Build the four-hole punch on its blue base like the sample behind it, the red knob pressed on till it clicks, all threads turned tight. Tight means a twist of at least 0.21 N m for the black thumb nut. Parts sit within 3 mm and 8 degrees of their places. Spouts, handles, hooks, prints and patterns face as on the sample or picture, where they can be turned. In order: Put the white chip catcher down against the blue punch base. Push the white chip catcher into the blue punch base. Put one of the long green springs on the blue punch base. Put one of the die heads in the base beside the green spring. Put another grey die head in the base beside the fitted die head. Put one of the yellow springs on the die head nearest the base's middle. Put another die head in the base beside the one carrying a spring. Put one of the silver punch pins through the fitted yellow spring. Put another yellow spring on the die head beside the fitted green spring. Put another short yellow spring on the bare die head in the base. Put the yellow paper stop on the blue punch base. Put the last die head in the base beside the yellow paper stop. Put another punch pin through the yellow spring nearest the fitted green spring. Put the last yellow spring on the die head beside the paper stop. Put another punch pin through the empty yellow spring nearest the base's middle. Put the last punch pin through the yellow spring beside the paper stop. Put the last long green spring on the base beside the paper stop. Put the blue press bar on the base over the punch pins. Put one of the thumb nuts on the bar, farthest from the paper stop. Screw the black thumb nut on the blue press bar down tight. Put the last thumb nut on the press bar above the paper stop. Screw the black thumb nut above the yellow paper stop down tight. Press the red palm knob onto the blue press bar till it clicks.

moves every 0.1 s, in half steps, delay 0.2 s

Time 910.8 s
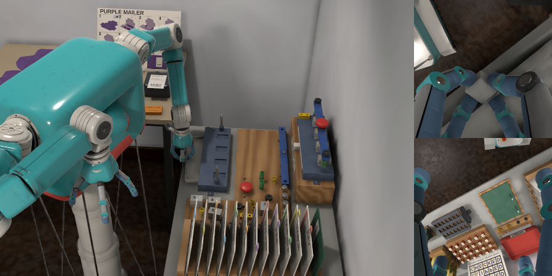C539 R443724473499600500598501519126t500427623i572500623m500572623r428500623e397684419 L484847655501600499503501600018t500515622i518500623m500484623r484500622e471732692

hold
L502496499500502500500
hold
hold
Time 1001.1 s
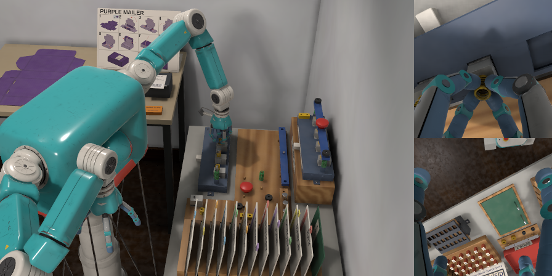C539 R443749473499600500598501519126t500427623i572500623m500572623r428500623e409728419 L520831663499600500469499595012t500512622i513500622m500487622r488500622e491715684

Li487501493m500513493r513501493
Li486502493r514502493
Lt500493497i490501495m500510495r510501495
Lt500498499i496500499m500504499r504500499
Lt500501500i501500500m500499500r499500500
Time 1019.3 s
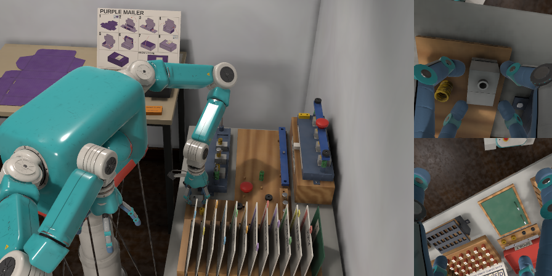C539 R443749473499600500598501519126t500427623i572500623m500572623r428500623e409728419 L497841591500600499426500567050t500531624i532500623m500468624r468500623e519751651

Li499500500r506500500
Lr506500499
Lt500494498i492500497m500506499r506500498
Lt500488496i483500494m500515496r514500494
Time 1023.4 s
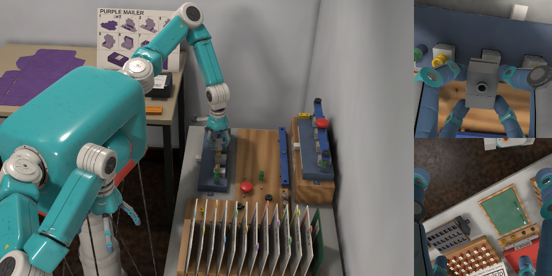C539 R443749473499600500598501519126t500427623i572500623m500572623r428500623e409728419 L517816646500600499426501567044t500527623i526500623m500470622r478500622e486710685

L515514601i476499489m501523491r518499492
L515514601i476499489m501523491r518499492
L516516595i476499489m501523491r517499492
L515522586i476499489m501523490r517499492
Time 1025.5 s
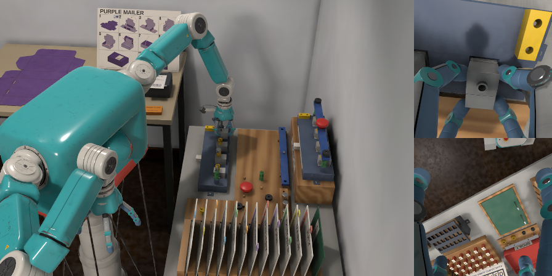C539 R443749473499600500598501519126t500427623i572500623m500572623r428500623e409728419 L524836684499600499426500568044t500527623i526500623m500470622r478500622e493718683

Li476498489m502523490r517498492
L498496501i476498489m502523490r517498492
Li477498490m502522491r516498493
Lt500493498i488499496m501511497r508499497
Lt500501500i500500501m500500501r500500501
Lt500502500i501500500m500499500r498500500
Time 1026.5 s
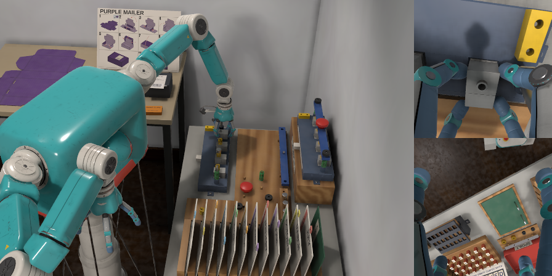C539 R443749473499600500598501519126t500427623i572500623m500572623r428500623e409728419 L524837684499600499426500568050t500531623i530500624m500467623r475500623e493718683

Lt500503500i504500500m500499501
Lm500501500r496500500
Lt500499500m500501500
hold
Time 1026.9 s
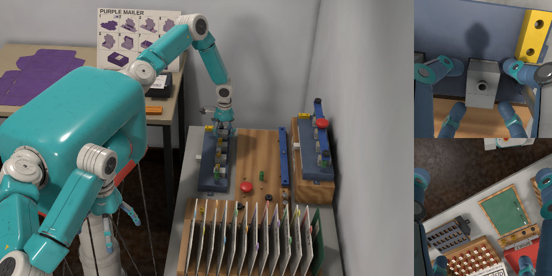C539 R443749473499600500598501519126t500427623i572500623m500572623r428500623e409728419 L524837684499600499426500568058t500536623i535500623m500465623r465500623e493718683

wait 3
L500492500
L500478500
L499458496
L503440490t500499500i499500500
L514442469t500491500i491500500m500509500r509500500
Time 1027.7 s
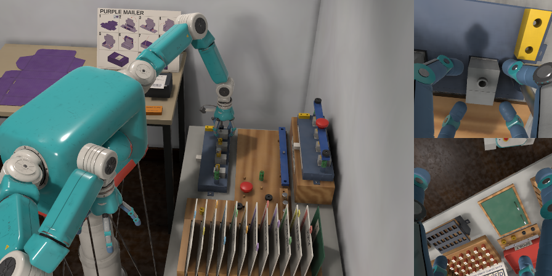C539 R443749473499600500598501519126t500427623i572500623m500572623r428500623e409728419 L524834683499600499426500568057t500535623i535500623m500465623r465500623e490715684

L527462440500502500500t500488500i488500500m500512500r512500500
L542478419t500489500i488500500m500512500r512500500
L547488410500504500500i494500500m500505500r505500500
L546492408t500499500m500502500r502500500
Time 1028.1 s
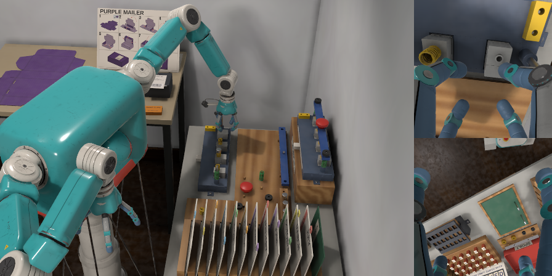C539 R443749473499600500598501519126t500427623i572500623m500572623r428500623e409728419 L529824674499600499427500568040t500526623i527500623m500473623r473500623e488712684

L543494408500502500500t500495498i493500497m500507497r507500497
L543494408500504500500t500499500i499500500m500501500r501500500
L543494408t500494498i492500497m500507497r507500497
L545494409500502500500t500490496i486500494m500513495r513500495e555516454
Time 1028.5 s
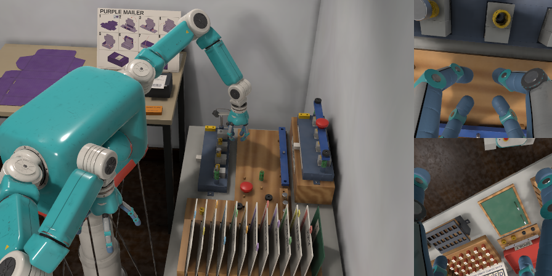C539 R443749473499600500598501519126t500427623i572500623m500572623r428500623e409728419 L539822653499600499429500570028t500520622i520500622m500479622r479500622e499716678

L545494409500502500500t500502501i502500501m500499501r499500501e558512444
L545494409500504500500e554512442
L545494409e548520444
L543494408500504497500e546522441
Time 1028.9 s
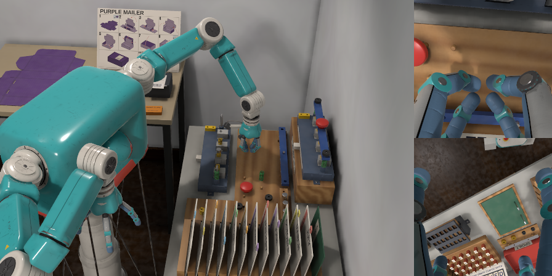C539 R443749473499600500598501519126t500427623i572500623m500572623r428500623e409728419 L549822633499600499430500571019t500517622i515500621m500484621r484500621e511719667

L542494409e544518435
L545492409500502500500e542520429
L545492409500504500500e538518424
L543494408
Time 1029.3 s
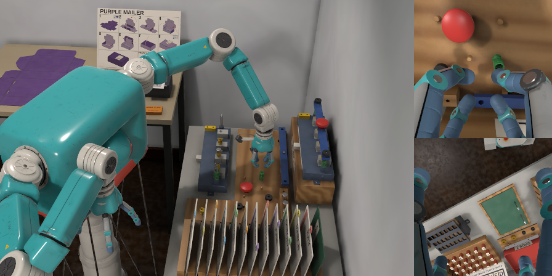C539 R443749473499600500598501519126t500427623i572500623m500572623r428500623e409728419 L559821612500600500432500573028t500521623i521500623m500479623r479500623e521724652

L543494408500502500500
L541494414500502500500
L538494421499504498500
L529494438
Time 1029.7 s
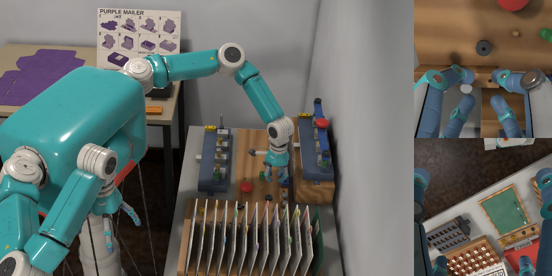C539 R443749473499600500598501519126t500427623i572500623m500572623r428500623e409728419 L569820592499600500433499575029t500521623i521500623m500479623r479500623e527729634

L517496460
L508496481
hold
L500498500
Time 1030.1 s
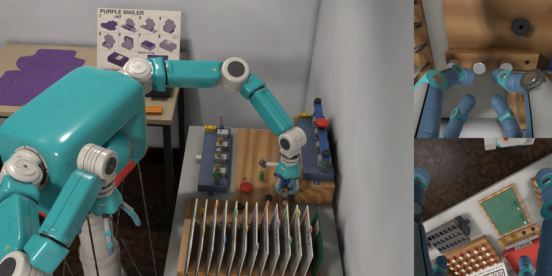C539 R443749473499600500598501519126t500427623i572500623m500572623r428500623e409728419 L575820580499600500435500576029t500521623i521500623m500479623r479500623e529733624

hold
hold
L498502501
L500512503502500499500
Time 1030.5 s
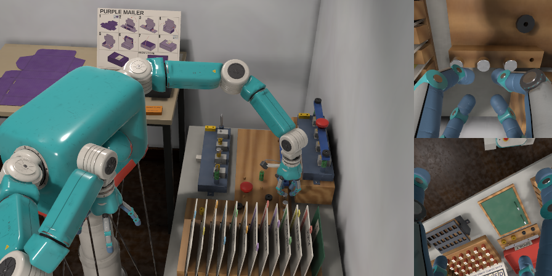C539 R443749473499600500598501519126t500427623i572500623m500572623r428500623e409728419 L575820579500600500435500576029t500521623i521500623m500479623r479500623e529733624

L500530503
L501546502500502500500
L500552500500502500500
L498548501t500499500i499500500e497534480
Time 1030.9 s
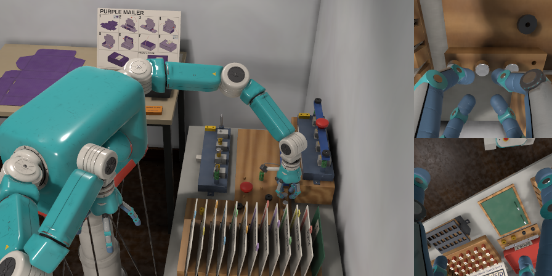C539 R443749473499600500598501519126t500427623i572500623m500572623r428500623e409728419 L576827580500600500435500576029t500521623i521500623m500479623r479500623e528738622

L498534501t500495500i495500500m500504500r504500500e496522485
L498522501e499516486
L498512501t500494500i495500500m500504500r504500500e500514493
Lt500495500i495500500m500504500r504500500e500506497
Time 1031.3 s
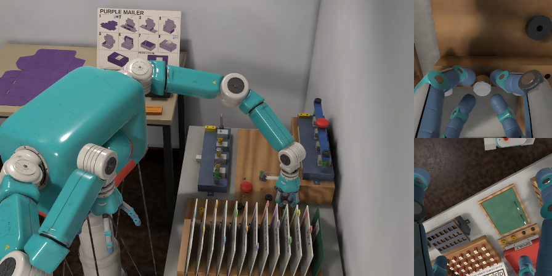C539 R443749473499600500598501519126t500427623i572500623m500572623r428500623e409728419 L576835580500600500435500576023t500517623i518500623m500481623r481500623e528744619

Lt500495500i495500500m500504500r504500500
Lt500499500i499500500m500502500r504500500
Lt500497499i497500499m500502499r501500499
Lt500492496i489500495m500510496r509500496
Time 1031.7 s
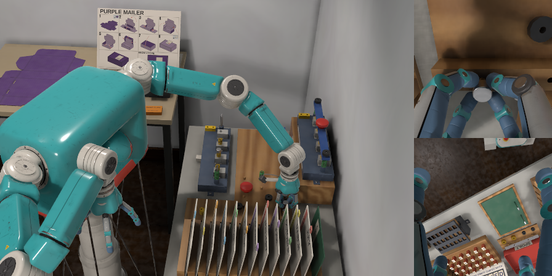C539 R443749473499600500598501519126t500427623i572500623m500572623r428500623e409728419 L576836580500600500435500576017t500514624i515500624m500483624r484500623e528744618

Lt500487493i482500490m500517491r515500491
Lt500485491i479500487m500520488r519500489
Li480500488
L499490498t500486492m500519489
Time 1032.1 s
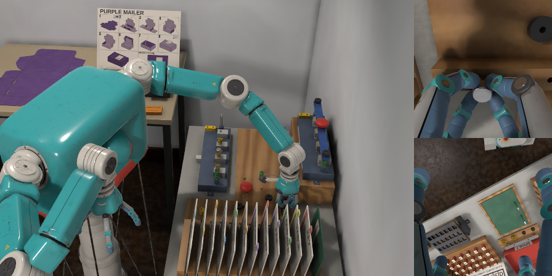C539 R443749473499600500598501519126t500427623i572500623m500572623r428500623e409728419 L576836580500600500435500576014t500512623i514500623m500485623r486500622e528744618

L499478498
L497458502
L492438506
L473440520
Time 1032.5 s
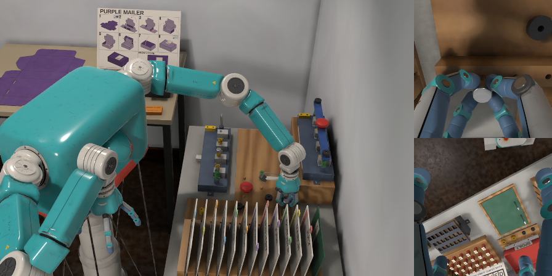C539 R443749473499600500598501519126t500427623i572500623m500572623r428500623e409728419 L576832580500600500435500576014t500512623i513500623m500485623r486500622e528741620

L444458542t500490495i486500493m500513493r512500494
L425474556e490446580
L420478560
L419480558t500489494i484500491m500516492r514500493
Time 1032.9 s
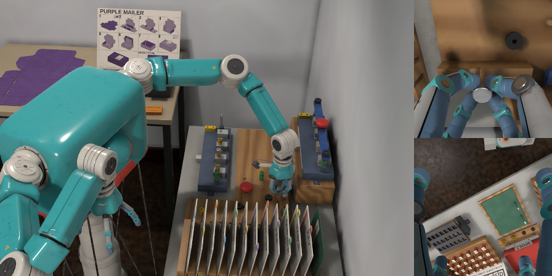C539 R443749473499600500598501519126t500427623i572500623m500572623r428500623e409728419 L565822588500600500435500576014t500513623i514500623m500485623r486500622e527728635

L418480557t500490495i486500492m500514493r512500494
L420478557
L420478557e466468561
L419480558
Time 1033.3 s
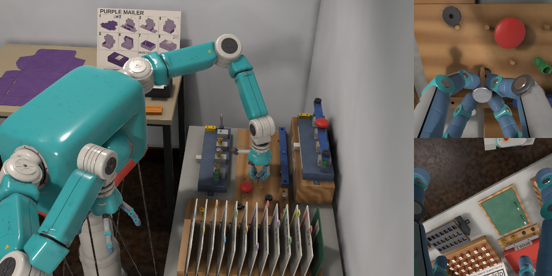C539 R443749473499600500598501519126t500427623i572500623m500572623r428500623e409728419 L548818601500600500435500576014t500513623i514500623m500485623r486500622e521720652

L419480558
L422478559
L422480559
L425484554
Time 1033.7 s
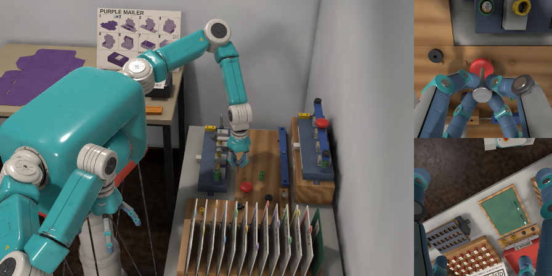C539 R443749473499600500598501519126t500427623i572500623m500572623r428500623e409728419 L530814613500600500435500576014t500513623i514500623m500485623r486500622e510715666

L436490545
L457502532
L481514514
L495514504
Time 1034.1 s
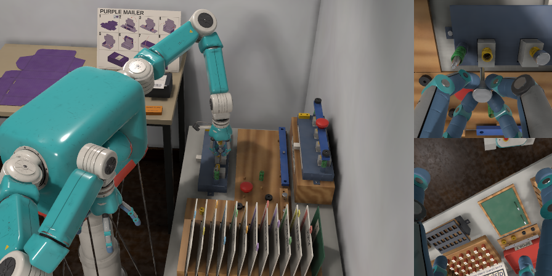C539 R443749473499600500598501519126t500427623i572500623m500572623r428500623e409728419 L517812623500600500435500576014t500513623i514500623m500485623r486500622e500712676

hold
hold
L498498501
L498504501502498499500
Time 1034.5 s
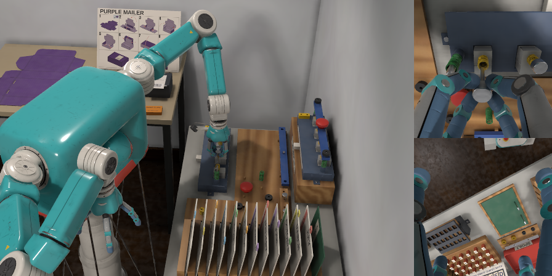C539 R443749473499600500598501519126t500427623i572500623m500572623r428500623e409728419 L516814624500600500435500576014t500513623i514500623m500485623r486500622e500713676

L498512501
L498522501500498497500
L500528500e519510486
L500526500
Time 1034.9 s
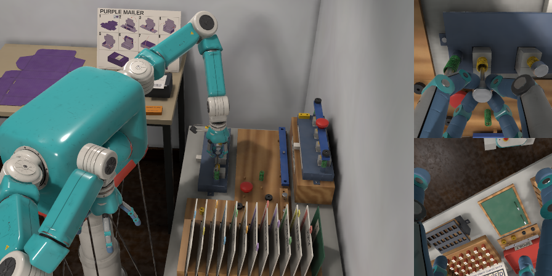C539 R443749473499600500598501519126t500427623i572500623m500572623r428500623e409728419 L516817624501600501434500575014t500513623i514500623m500485623r486500622e502715675

L499518498
L498514501
L498510501
L498506501
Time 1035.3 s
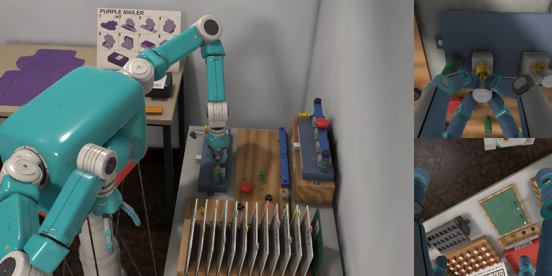C539 R443749473499600500598501519126t500427623i572500623m500572623r428500623e409728419 L516823624501600501434500575014t500513623i514500623m500485623r486500622e505717673

hold
hold
hold
L500504500
L500514500501502502500
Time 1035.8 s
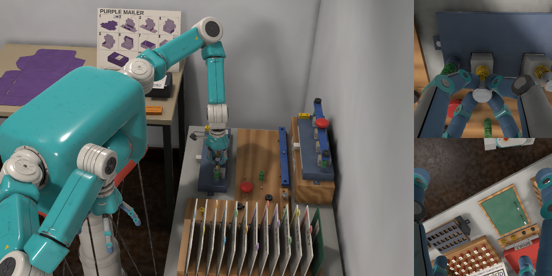C539 R443749473499600500598501519126t500427623i572500623m500572623r428500623e409728419 L516824624501600501434500575014t500513623i514500623m500485623r486500622e506717672

L500518500
L500516500
L498508501
L498502501
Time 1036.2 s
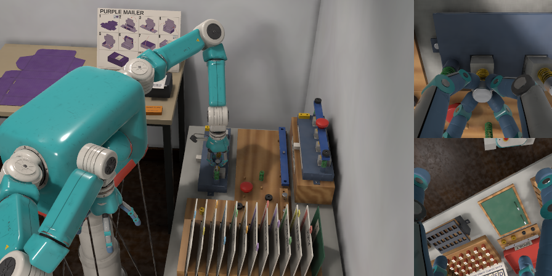C539 R443749473499600500598501519126t500427623i572500623m500572623r428500623e409728419 L516827624500600501435499576014t500513623i514500623m500485623r486500622e508720671

hold
hold
hold
hold
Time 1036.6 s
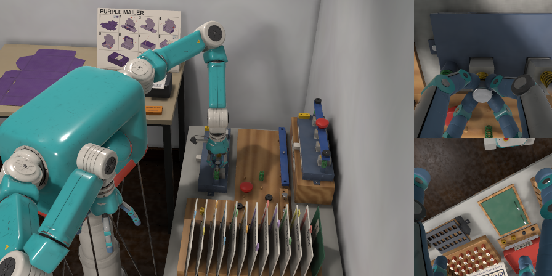C539 R443749473499600500598501519126t500427623i572500623m500572623r428500623e409728419 L516828624500600501435499576014t500513623i514500623m500485623r486500622e508720670

L500498500
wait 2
Lt500495497i493500497m500507497r506500497
Lt500501500i499500500m500501500r501500500
Lt500501500i501500500m500499500r499500500
Lt500502500i503500500m500497500r497500500
Lt500503500i504500500m500496500r496500500
Lt500507500i506500500m500494500r494500500
Li504500500m500496500r496500500
Lm500499500
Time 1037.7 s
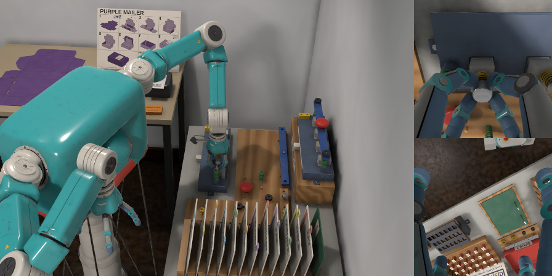C539 R443749473499600500598501519126t500427623i572500623m500572623r428500623e409728419 L516828624501600501435499576022t500517624i518500623m500481623r482500623e508720670

hold
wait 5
L498492501
L498482501
L499464498
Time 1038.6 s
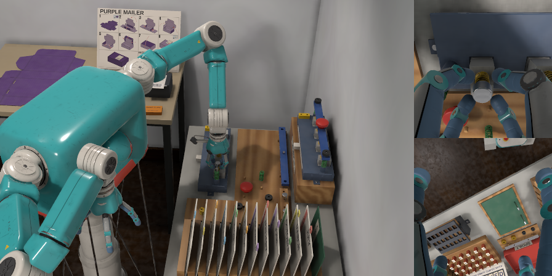C539 R443749473499600500598501519126t500427623i572500623m500572623r428500623e409728419 L516828624500600501435499576029t500522624i521500623m500479623r479500623e508720671

L498442497
L492438483498502501500t500497499i496500499m500503499r502500499
L483452460498504501500t500493497i491500496m500508497r507500497
L478474437500506500500t500497499i497500499m500502499r502500500
